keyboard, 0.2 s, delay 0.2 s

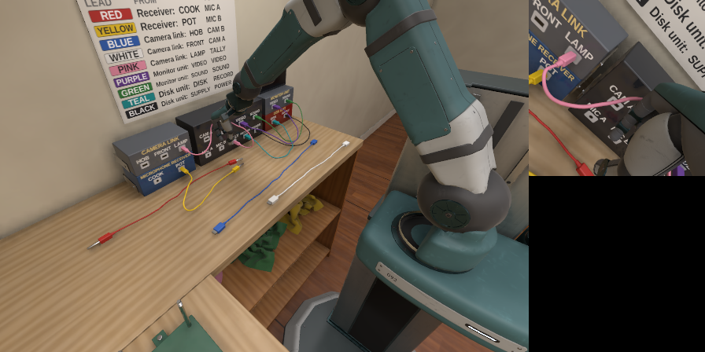R -134 416 729, 2 100 5, -74 -2 67, 15, tips 14 26 124, 15 68 125, 6 44 74. Base. Camera 540, 0 62 79, 100 0 0

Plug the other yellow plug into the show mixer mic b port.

> d2 f22 i1 q1 l1
